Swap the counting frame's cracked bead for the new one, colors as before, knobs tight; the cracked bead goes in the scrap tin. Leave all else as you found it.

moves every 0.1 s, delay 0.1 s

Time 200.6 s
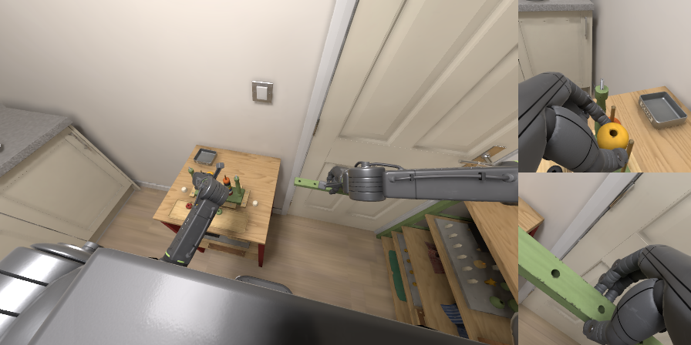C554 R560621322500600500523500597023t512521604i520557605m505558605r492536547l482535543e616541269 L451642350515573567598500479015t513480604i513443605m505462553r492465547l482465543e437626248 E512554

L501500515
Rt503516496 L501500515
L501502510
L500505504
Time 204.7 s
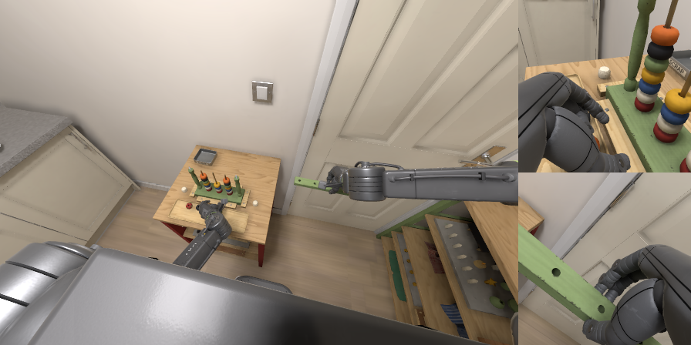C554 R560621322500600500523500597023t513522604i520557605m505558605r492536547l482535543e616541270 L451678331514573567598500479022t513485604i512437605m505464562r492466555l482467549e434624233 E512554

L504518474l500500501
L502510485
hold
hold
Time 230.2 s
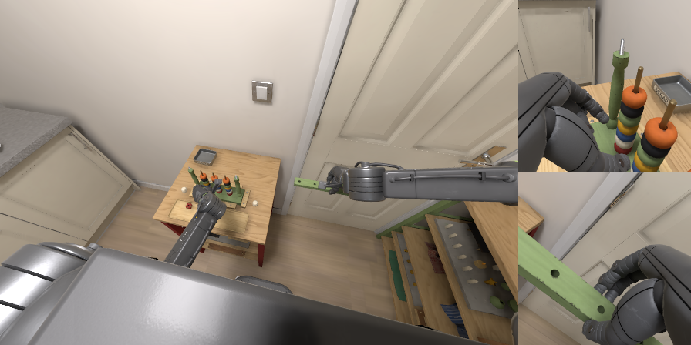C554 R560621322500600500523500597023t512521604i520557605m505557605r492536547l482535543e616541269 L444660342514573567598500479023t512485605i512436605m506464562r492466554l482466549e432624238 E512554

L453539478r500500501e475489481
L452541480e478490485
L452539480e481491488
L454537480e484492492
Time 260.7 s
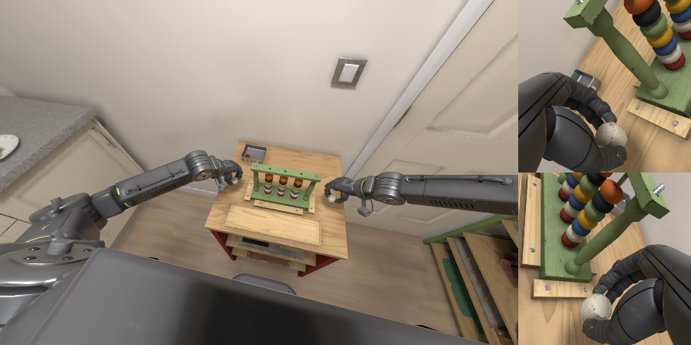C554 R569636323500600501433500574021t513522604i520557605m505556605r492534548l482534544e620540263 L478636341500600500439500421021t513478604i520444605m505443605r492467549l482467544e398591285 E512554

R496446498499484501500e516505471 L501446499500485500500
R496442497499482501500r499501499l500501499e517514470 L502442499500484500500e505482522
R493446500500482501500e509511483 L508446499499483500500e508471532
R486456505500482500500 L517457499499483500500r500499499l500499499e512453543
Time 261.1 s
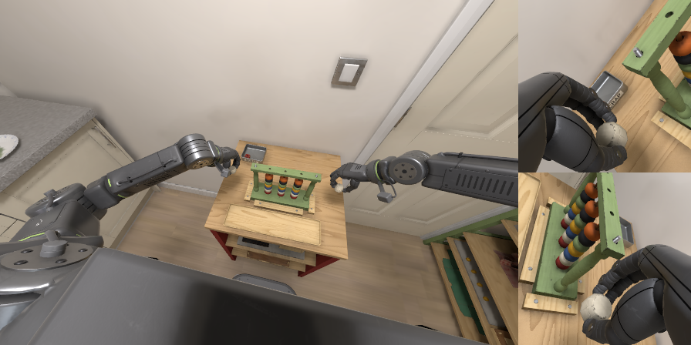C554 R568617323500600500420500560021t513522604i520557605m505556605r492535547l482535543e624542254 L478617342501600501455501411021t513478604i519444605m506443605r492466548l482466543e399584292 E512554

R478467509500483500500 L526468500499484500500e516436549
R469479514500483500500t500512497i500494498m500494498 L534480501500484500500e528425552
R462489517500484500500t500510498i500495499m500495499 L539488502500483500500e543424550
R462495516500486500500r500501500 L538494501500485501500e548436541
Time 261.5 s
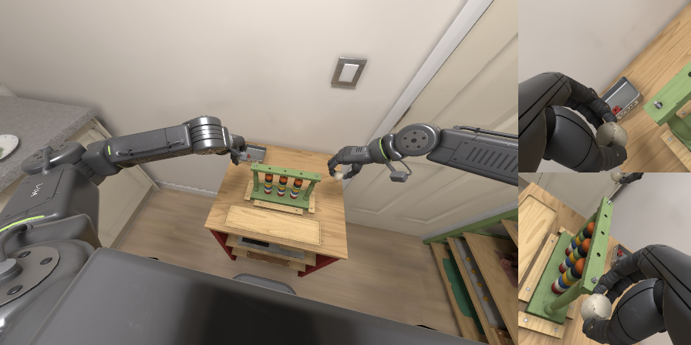C554 R560606327500600500409500542021t512522604i520556605m505556605r491536547l482535543e620540262 L488607342501600500474500404021t513478604i519444605m506443605r492465547l482465543e409561309 E512554

R468498513500486500500t501512497i499494499m500493498e486502523 L532497500500486501500e548447530
R480499508500473500500t501514496e481514528 L522498498500473500500e558431523
R490500503500455500500t501515496i499493498m500492497e478520531 L510499498500456500500e574416515
R497500500500441501500e470518536 L501498501501442501500e585414504
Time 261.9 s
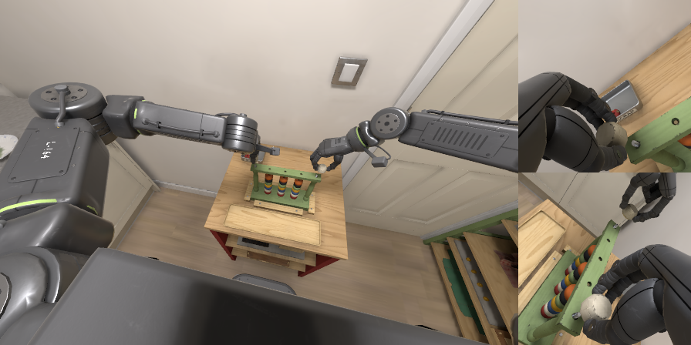C554 R550605331501600500401501517021t512522604i520556605m506556606r491536547l482535542e613544273 L500606341501600499499499400021t513478604i519444605m506443605r492465547l482465543e429537319 E512554

R500500499500436502500e464511538 L497497503501437501500e585432494
R499499499500441501500e460498536 L497496502501442501500e572455489
R497499498500449501500e453472534 L498497500501450500500e557473489
R496499498500455500500e438445532 L499498498500457500500e545486490
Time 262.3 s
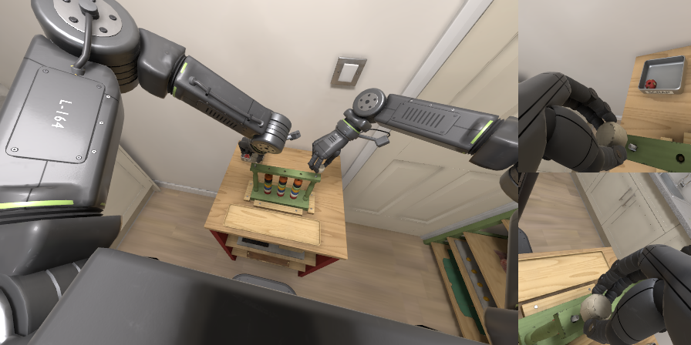C554 R549606331499600500416499446021t512522604i520556605m506556605r491536547l482535542e599543285 L498606342500600500565500424021t513478604i519444605m506443605r492465547l482465543e454518316 E512554

R499497499501469499500e442446524 L499499498500469500500e531493494
R502496501501484498500 L499499498500483500500
L500499498
Rt503514496 Lt500490497i500505498m499506498r499499500
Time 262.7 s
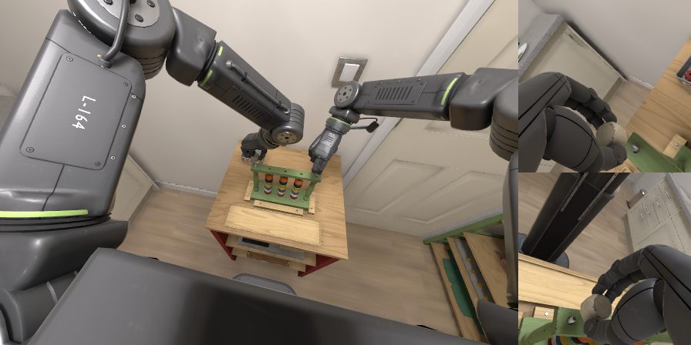C554 R549605331500600500439499421021t512522604i520556605m506556605r491536547l482535542e586529291 L499606342500600500587500451021t513478604i519444605m506443605r492465547l482465543e463516314 E512554

Lt500491498i500504499
R500500499
Rt501510498i499495499m499495499
Lm500505499
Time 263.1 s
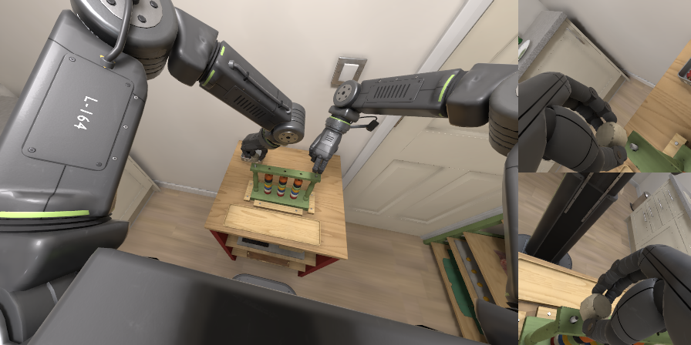C554 R549606331500600499440500420021t513522604i520556605m506556605r491536547l482535542e586529291 L499606342500600500587500451022t513478604i520444605m505443605r491464547l482465543e462516314 E512554

R498500498m499495498 L497500499
hold
hold
hold
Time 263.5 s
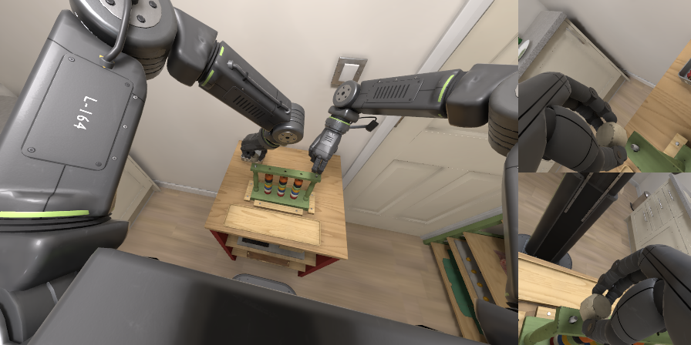C554 R549606331500600500439500420022t513522605i520556605m505556605r491536547l482535542e586529291 L498606342500600500587500451022t513478604i520444605m505443605r491464547l482465543e462516314 E512554

R500507499 L500507499e508502500
R500514499e503516503 L500515499e511506501
R500517499e504520503 L500518499
R501515499501501500500e506519502 L500516499500501500500
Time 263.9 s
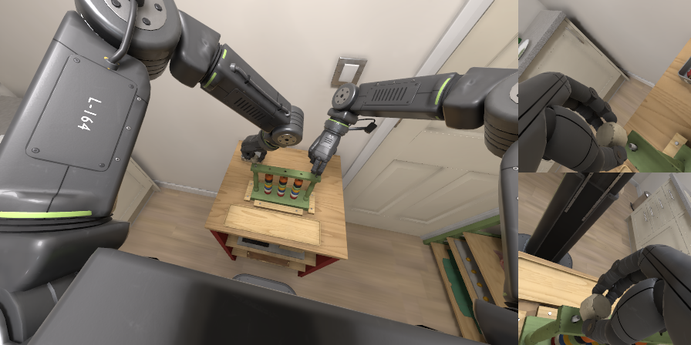C554 R549609331500600499440500420022t513522605i520556605m505556605r491536547l482535542e587533291 L499609342500600500587500451022t513478604i520444605m505443605r491464547l482465543e465517314 E512554

R500510499501507500500e510514498 L500511499500508500500
R499506498500515500500e515511494 L500506498500515500500
R499503498500521500500e519511492 L500503498500520500500
R499502498500522501500 L500501498500522500500
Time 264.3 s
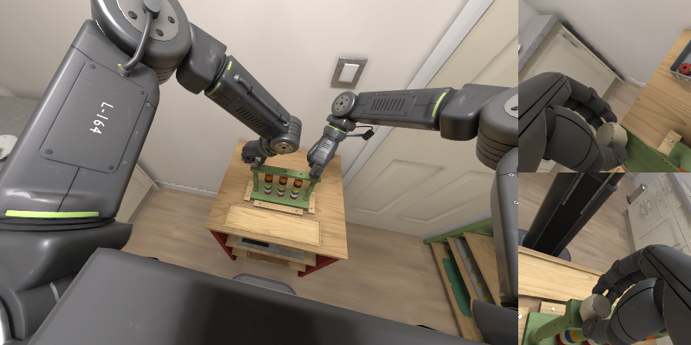C555 R549613331500600500431500428022t513522605i520556605m505556605r491536547l482535542e592537289 L499613342500600500581500442022t513478604i520444605m505443605r491464547l482465543e464518314 E512554

R500501499500523501500e521510489 L499501499500523500500e487500502
R500501499500521500500e520510489 L499501499500521500500e481505505
R499500499500515500500 L499501499500515500500
Lm500506498
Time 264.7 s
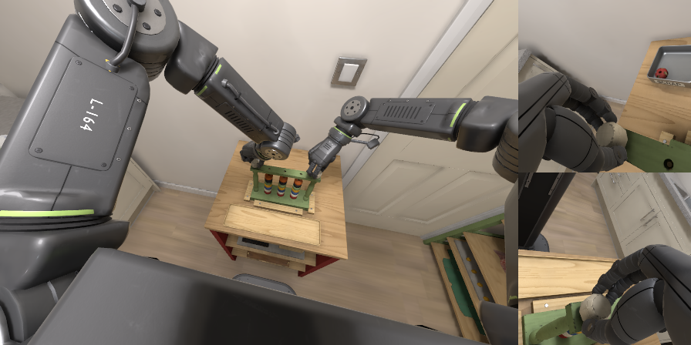C554 R549613331500600499414500448022t513522605i520556605m505555605r491536547l482535542e598539286 L499614342499600500563500422022t513478604i520444605m505443605r491464547l482465543e459518316 E512554

R499499499t500511497m501495499
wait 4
L500499499
hold
hold
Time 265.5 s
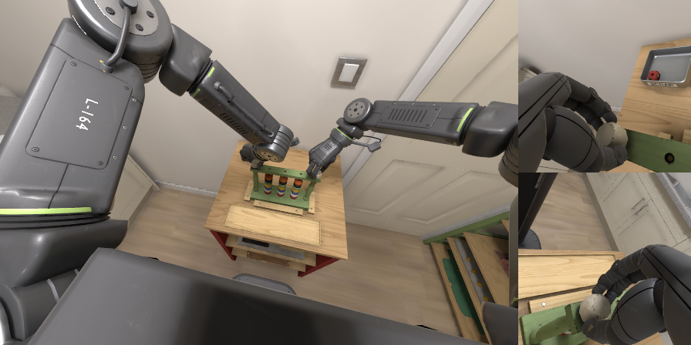C554 R549613331500600500412499452022t512522604i520556605m506556606r491536547l482535542e599540285 L499614342499600500560500420022t513478604i520444605m505443605r491464547l482465543e459518316 E512554

R499500499
R499501499500504500500e504508498 L500501499500504499500
R499502498500522500500e520515486 L499501499500522499500e479506504
R500502498501543499500e533514473 L499501499500543500500e458510506
R500501499501557500500t503513497i498494498 L500501499500557500500t499489497i499505499e436521507
R500500499500562500500t504514496m499494498e528489470 L500500498500562500500t500488496m501507497e423534504
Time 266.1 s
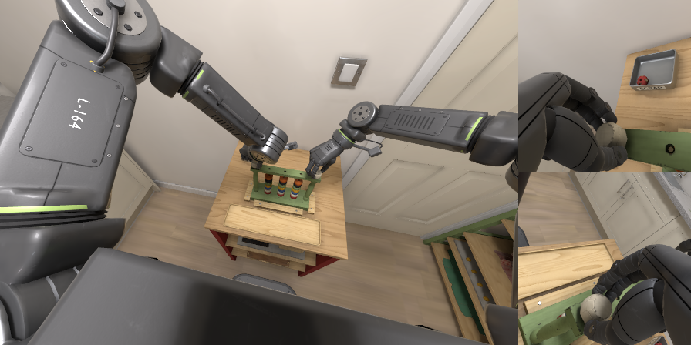C554 R549614331501600500402501482021t510522604i520556605m506556606r491536547l482535542e608542278 L499614342500600500532500405021t513478604i520444605m505444605r491464547l482465543e447521317 E512554

R499500499500560501500t505515496i498493498m499493497e519482476 L499500499500560499500t500486496i499506498e422541498
R498500500501555501500 L499500499500555499500m500508497e430540492
R498500499501547502500e483450501 L499500500501547499500e447533490
R499499499501536501500t502515496m500495498e472447509 L499500500501537499500e463524490
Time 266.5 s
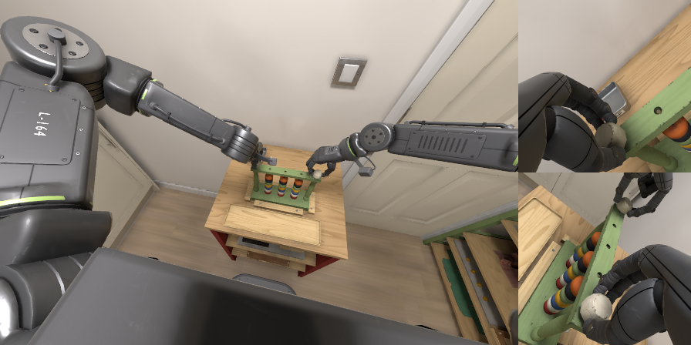C554 R550614332501600500414501550021t513521604i519556605m505554605r491536547l482535542e611531273 L499614342499600499462499407021t512478604i520445605m505443605r491464547l482465543e423534316 E512554

R499499498500527501500e478465507 L499500500501528499500e475517492
R499500497500522501500 L499500500500523499500
R499500498500522501500 L500500500500521500500e491504496
R500500499501522500500 L500500499500521500500e494503497
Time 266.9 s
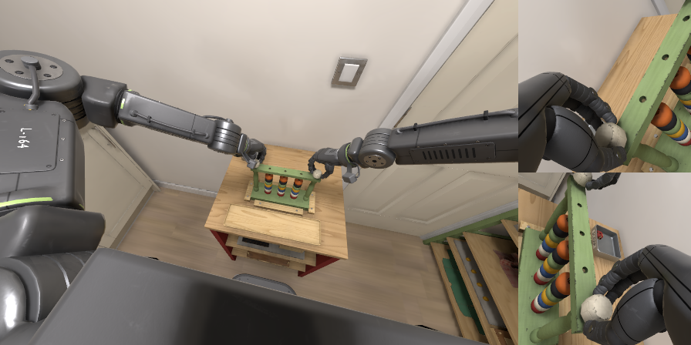C554 R550614331500600499435501576021t511521604i519556605m505555605r491536547l482535542e608525273 L499614342500600500432500426021t513478604i520445605m505444605r491464547l482465543e416537313 E512554

R500499500501525500500 L500500499500524500500
R500499500501531500500 L500500498500531500500e502490499
R500499500501537500500 L500500499500536500500e506490501
R500499500501541500500t505516496i500494498 L500500500501539500500e500512502
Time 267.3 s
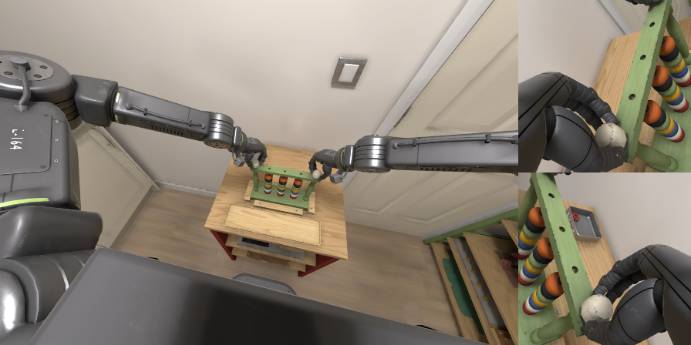C554 R549614331500600499464500593021t511521604i519556605m505555605r491536547l482535542e612534272 L499614342499600499412499452021t512478604i520445605m504444605r491464547l482465543e415535313 E512554

R500499500501545500500 L500500501501544500500e495536503
R499499500500549500500e478507525 L500500500500549499500
R498500500500554500500e466497532 L500500499499555499500
R498500499500559499500e449482538 L500500498499560499500
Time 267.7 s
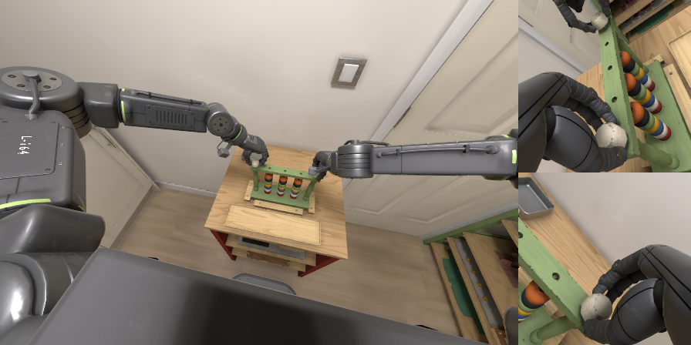C554 R549614332499600499519501598021t512522604i520556605m505556605r491536547l482535542e606537280 L499614343499600501400499504021t513478604i520445605m505444605r491464547l482465543e415547314 E512554

R499500499500562499500e435468538 L501500498499563499500
R499499499500564498500e427463533 L501500498499565499500e549510519
R500499500500562498500e428467525 L501500498499562500500e556496519
R500499500500558498500e435476517 L502500497499558501500e562475517
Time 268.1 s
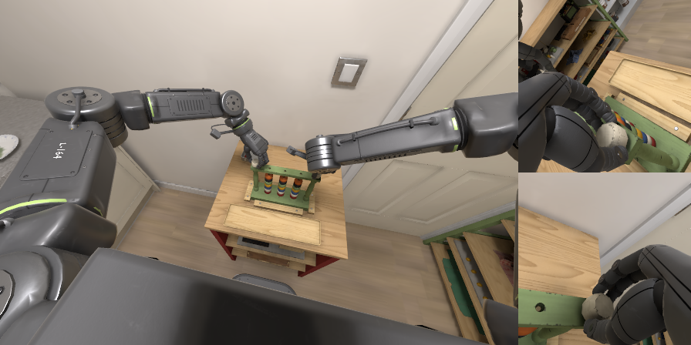C554 R550614331499600499581501559021t512523604i520556605m505556605r491536547l482535542e584526291 L499614343501600501430500572021t514478604i520445605m505445605r491464547l482465543e429551320 E512554

R500499500500549499500e450486511 L502500497499550501500e567458510
R500499499500532499500 L501499499500532501500e551464505
Lt497485496i499504500m501504499
R500499499t504513497i498491498m500491498
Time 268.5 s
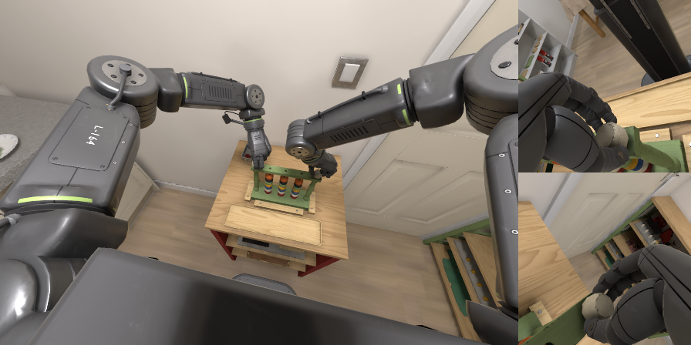C554 R549614331500600500599500511021t513523604i520557605m505557605r491536547l482535542e571522293 L499614342501600500475501597021t515479604i520445605m505446604r491464547l482465543e446539322 E512554

R499499499500501500500t502510497i498493498m500493498
Rt502509498m500494499 L500499498500501501500
Rt502510497i499492498m500493498
Rt502512497i499491498
